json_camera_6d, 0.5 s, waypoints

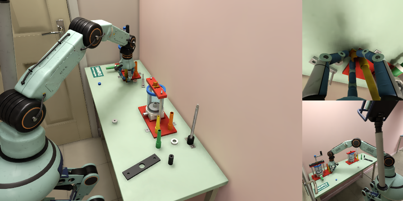R -146 -139 1356, -6 74 67, -36 -64 68, 23, tips 0 -19 146, 17 9 147, -17 9 147. Base. Camera 741, 3 -80 -60
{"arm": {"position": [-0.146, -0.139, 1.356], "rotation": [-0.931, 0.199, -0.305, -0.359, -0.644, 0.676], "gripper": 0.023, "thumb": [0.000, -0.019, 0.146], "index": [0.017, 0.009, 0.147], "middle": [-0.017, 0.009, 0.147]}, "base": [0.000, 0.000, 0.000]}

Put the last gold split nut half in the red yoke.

{"arm": {"position": [-0.146, -0.139, 1.356], "rotation": [-0.927, 0.206, -0.315, -0.371, -0.637, 0.675], "gripper": 0.004, "thumb": [0.000, -0.015, 0.144], "index": [0.010, 0.006, 0.144], "middle": [-0.010, 0.006, 0.144]}, "base": [0.000, 0.000, 0.000]}
